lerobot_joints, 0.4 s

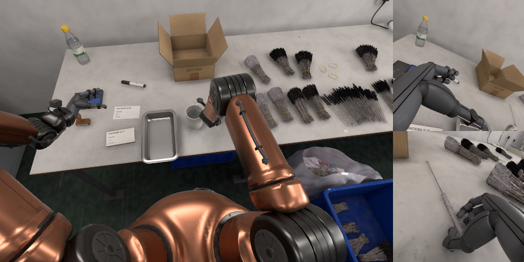R joints -9 85 -20 80 60 -34 19, 608 -182 -1, 44 17 -88, 37 -93 0, 12, tips 14 20 90, 15 54 92, 5 37 62, -8 34 55. L joints 31 41 -6 108 103 52 -77, 533 267 263, 33 -90 -30, -91 -38 16, 81, tips 13 10 103, 18 -89 104, 3 -89 105, -11 -90 102. Torso joints 177. Camera 47 -8 809, 50 -6 -87, -13 -99 0
{"right_j1.pos": -8.7, "right_j2.pos": 85.2, "right_j3.pos": -19.6, "right_j4.pos": 79.6, "right_j5.pos": 60.2, "right_j6.pos": -34.4, "right_j7.pos": 19.2, "right_grip.pos": 15, "right_thumb_x.pos": 14.3, "right_thumb_y.pos": 20.1, "right_thumb_z.pos": 90.4, "right_index_x.pos": 15.0, "right_index_y.pos": 53.7, "right_index_z.pos": 91.6, "right_middle_x.pos": 5.3, "right_middle_y.pos": 36.6, "right_middle_z.pos": 62.2, "right_ring_x.pos": -8.3, "right_ring_y.pos": 33.9, "right_ring_z.pos": 55.3, "left_j1.pos": 31.0, "left_j2.pos": 41.0, "left_j3.pos": -5.8, "left_j4.pos": 108.3, "left_j5.pos": 102.6, "left_j6.pos": 52.5, "left_j7.pos": -76.7, "left_grip.pos": 100, "left_thumb_x.pos": 12.6, "left_thumb_y.pos": 10.3, "left_thumb_z.pos": 103.3, "left_index_x.pos": 17.8, "left_index_y.pos": -89.0, "left_index_z.pos": 104.3, "left_middle_x.pos": 3.3, "left_middle_y.pos": -89.5, "left_middle_z.pos": 105.3, "left_ring_x.pos": -10.6, "left_ring_y.pos": -90.1, "left_ring_z.pos": 102.1, "t1.pos": 176.5}

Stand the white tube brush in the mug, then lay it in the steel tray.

{"right_j1.pos": -8.7, "right_j2.pos": 85.2, "right_j3.pos": -19.6, "right_j4.pos": 79.6, "right_j5.pos": 60.2, "right_j6.pos": -34.4, "right_j7.pos": 19.2, "right_grip.pos": 4, "right_thumb_x.pos": 14.3, "right_thumb_y.pos": 26.2, "right_thumb_z.pos": 90.4, "right_index_x.pos": 15.0, "right_index_y.pos": 45.9, "right_index_z.pos": 91.8, "right_middle_x.pos": 5.3, "right_middle_y.pos": 36.6, "right_middle_z.pos": 62.0, "right_ring_x.pos": -8.4, "right_ring_y.pos": 33.9, "right_ring_z.pos": 55.1, "left_j1.pos": 31.0, "left_j2.pos": 41.0, "left_j3.pos": -5.8, "left_j4.pos": 108.3, "left_j5.pos": 102.6, "left_j6.pos": 52.5, "left_j7.pos": -76.7, "left_grip.pos": 100, "left_thumb_x.pos": 12.6, "left_thumb_y.pos": 10.3, "left_thumb_z.pos": 103.3, "left_index_x.pos": 17.8, "left_index_y.pos": -89.0, "left_index_z.pos": 104.3, "left_middle_x.pos": 3.3, "left_middle_y.pos": -89.5, "left_middle_z.pos": 105.3, "left_ring_x.pos": -10.6, "left_ring_y.pos": -90.1, "left_ring_z.pos": 102.1, "t1.pos": 176.5}
